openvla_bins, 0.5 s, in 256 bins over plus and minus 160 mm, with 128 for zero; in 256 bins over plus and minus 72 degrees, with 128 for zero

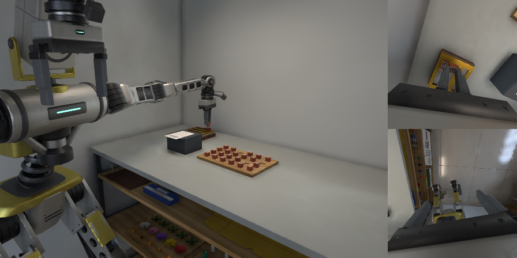R -215 -65 489, 0 97 25, -45 23 -87, 110. L 71 -37 1387, 1 97 24, -50 21 -84, 15. Base. Camera 396, 0 -97 -25

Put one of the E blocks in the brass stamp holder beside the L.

128 128 128 128 128 128 255 114 124 159 128 146 133 0 128 128 128
